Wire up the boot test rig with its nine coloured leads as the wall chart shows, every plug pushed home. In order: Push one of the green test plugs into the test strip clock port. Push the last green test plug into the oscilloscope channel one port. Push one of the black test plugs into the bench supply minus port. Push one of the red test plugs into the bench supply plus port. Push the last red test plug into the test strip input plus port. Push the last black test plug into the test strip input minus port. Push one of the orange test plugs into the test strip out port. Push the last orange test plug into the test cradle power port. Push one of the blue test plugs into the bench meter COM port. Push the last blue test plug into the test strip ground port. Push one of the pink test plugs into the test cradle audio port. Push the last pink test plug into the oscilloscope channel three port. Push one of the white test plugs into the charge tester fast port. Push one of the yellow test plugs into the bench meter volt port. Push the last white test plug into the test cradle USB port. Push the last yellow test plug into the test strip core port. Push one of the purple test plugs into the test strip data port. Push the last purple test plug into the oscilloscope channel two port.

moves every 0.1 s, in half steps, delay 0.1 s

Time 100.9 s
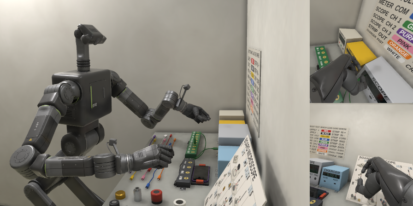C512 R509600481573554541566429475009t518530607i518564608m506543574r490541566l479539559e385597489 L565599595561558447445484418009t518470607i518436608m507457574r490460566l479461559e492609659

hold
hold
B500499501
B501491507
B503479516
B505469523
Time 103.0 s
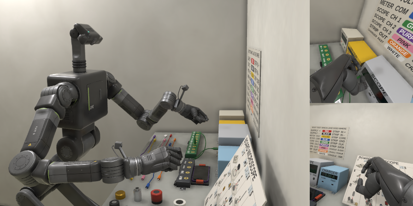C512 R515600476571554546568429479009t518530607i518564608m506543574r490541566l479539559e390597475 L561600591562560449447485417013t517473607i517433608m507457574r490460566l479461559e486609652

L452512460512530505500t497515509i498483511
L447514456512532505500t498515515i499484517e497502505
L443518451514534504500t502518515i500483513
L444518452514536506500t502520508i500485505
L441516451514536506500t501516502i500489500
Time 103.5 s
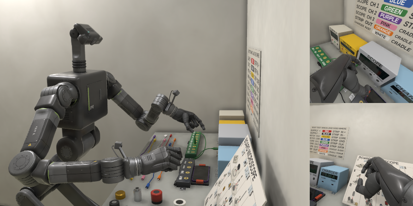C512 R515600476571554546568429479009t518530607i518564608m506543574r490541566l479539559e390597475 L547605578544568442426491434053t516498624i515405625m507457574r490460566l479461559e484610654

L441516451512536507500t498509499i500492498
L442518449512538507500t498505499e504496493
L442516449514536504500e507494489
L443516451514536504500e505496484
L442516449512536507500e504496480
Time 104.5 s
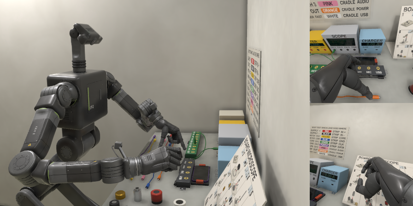C512 R515600476571554546568429479009t518530607i518564608m506543574r490541566l479539559e390596475 L514616550497585448401492492070t515512623i515397625m507457574r490460566l479461559e486609645

L444526448514536506500
L451536450514534504500
L466550458510526505500
L482560468507520504500
L497558484
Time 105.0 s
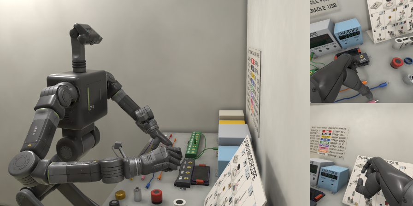C512 R515600476571554546568429479009t518530607i518564608m506543574r490541566l479539559e390596475 L502626537480590462403486520070t515512623i515397625m507457574r490460566l479461559e485608635

L505546494e494506506
L504524501
hold
hold
hold
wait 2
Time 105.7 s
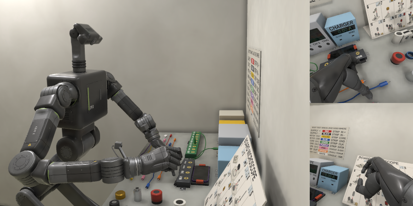C512 R515600476571554546568429479009t518530607i518564608m506543574r490541566l479539559e390596475 L502635535478591463404486522070t515512623i515397625m507457574r490460566l479461559e484610635

hold
L501498502
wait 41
L501500502
L502506501
L504510501
L502510501
L502510501
L501508502
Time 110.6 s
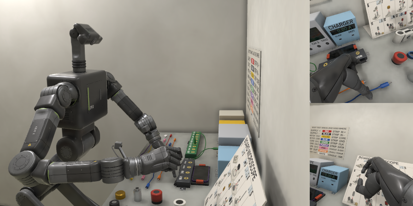C512 R515600476571554546568429479009t518530607i518564608m506543574r490541566l479539559e390596475 L503636535478591463404486523070t515512623i515397625m507457574r490460566l479461559e483610636

L501506502
L499504502
L499502502
hold
L500500500
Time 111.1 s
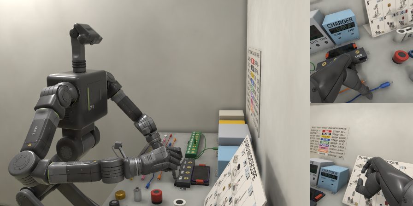C512 R515600476571554546568429479009t518530607i518564608m506543574r490541566l479539559e390596475 L503638535478591463404486523070t515512623i515397625m507457574r490460566l479461559e483610636

L498502494
L496502489
L495500483
L494500479
L493500477i500496499
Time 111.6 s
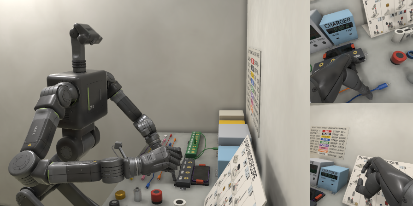C512 R515600476571554546568429479009t518530607i518564608m506543574r490541566l479539559e390596475 L503639532479591463404486522070t515512623i515397625m507457574r490460566l479461559e482610634

L492500473500502500500i500496498
L492500473i500496498
L492500473i501498499
L492500475i501499500
L494500481i501500501
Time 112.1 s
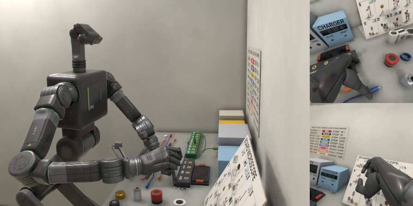C512 R515600476571554546568429479009t518530607i518564608m506543574r490541566l479539559e391596475 L501639525478591464404486523073t515513623i515392622m507457574r490460566l479461559e481610627

L499496490i500502501
hold
hold
hold
L499498502
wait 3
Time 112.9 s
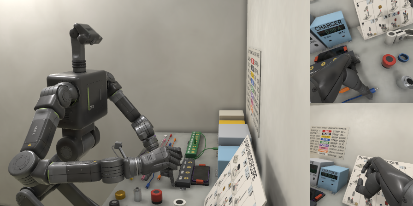C512 R515600476571554546568429479009t518530607i518564608m506543574r490541566l479539559e390596475 L500640523478591464404486523071t515513623i516396624m507457574r490460566l479461559e480609624

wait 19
L499496504
L498486513e514492510
L495478525e525486522
L499482538498500501500e523490533
L504492547e513500542
L506500548e507506544
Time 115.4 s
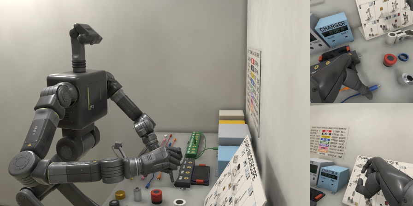C512 R515600476571554546568429479009t518530607i518564608m506543574r490541566l479539559e391596475 L500637527479590463404487523071t515513623i516396624m507457574r490460566l479461559e484608629

L508506546
L507516529
L507522515
L504516505
L500504500
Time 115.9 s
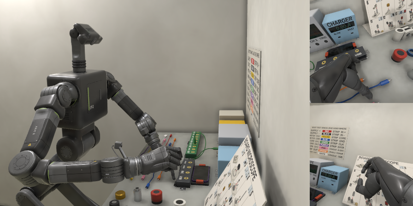C512 R515600476571554546568429479009t518530607i518564608m506543574r490541566l479539559e390596475 L502640536478590463404486523071t515513623i515396624m507457574r490460566l479461559e484609638

L498498492
L497498482
L495498476
L492498475
L492498473
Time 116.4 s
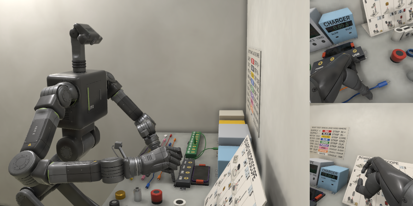C512 R515600476571554546568429479009t518530607i518564608m506543574r490541566l479539559e390596475 L502641533478590463404486523071t515513623i515396624m507457574r490460566l479461559e484609635

L494498475
L494498475
L492498475i500498499e500490473
L492496475e504486474
L494498479e508486477
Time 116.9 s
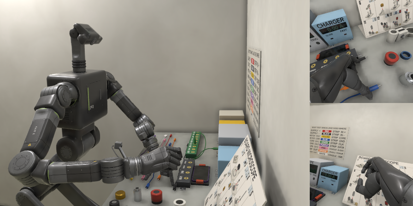C512 R515600476571554545568429479009t518530607i518564608m506543574r490541566l479539559e390596475 L500641525478590463404486523071t515513623i515396624m507457574r490460566l479461559e483608627

L496498487i500497499
hold
hold
hold
L499484504
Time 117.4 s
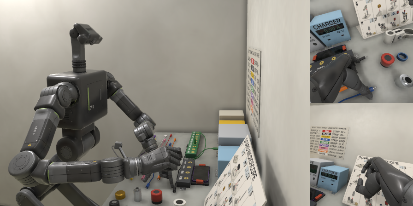C512 R515600476571554546568429479009t518530607i518564608m506543574r490541566l479539559e390596475 L499641522478590463404486523072t515513623i515395624m507457574r490460566l479461559e484606625

L501474504
L511476495e519476488
L523484485e528464483
L526498482e528462481
L523510485e520468483
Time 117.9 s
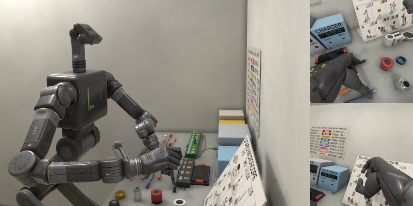C512 R515600476571554545568429479009t518530607i518564608m506543574r490541566l479539559e390596475 L501637520478590463404486523072t515513623i515395624m507457574r490460566l479461559e487602623

L514518491e512480490
L502520499500500500500e507490496
L489512505e506496500
L481502508e505496503
L475498508e501500502
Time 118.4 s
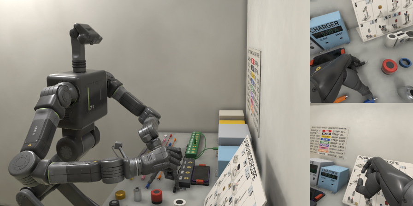C512 R515600476571554546568429479009t518530607i518564608m506543574r490541566l479539559e390596475 L504641518478590463404486523072t515513623i515395624m507457574r490460566l479461559e491597622

L473498508e496504501
L473500508e496508501
L473498508e496506501
L475498508
L479498506
